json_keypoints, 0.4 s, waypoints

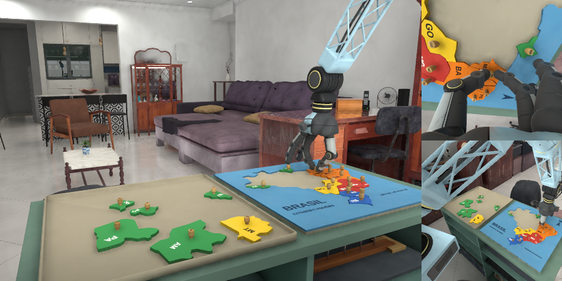R 653 -420 39, 5 0 -100, 99 -14 5, 6, tips 0 -15 175, 30 94 176, 0 14 177, -30 100 175. Base. Camera 102 550 326, 73 -66 -19, -67 -74 -1
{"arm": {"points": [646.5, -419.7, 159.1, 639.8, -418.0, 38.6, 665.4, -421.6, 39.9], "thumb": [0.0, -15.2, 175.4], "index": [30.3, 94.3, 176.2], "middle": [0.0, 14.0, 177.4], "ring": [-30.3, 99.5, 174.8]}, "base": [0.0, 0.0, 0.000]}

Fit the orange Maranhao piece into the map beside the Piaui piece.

{"arm": {"points": [646.3, -419.9, 158.7, 635.7, -417.7, 38.0, 669.1, -422.4, 39.7], "thumb": [0.0, -20.0, 175.8], "index": [30.3, 94.2, 176.3], "middle": [0.0, 18.9, 177.7], "ring": [-30.3, 99.2, 175.0]}, "base": [0.1, 0.0, 0.000]}
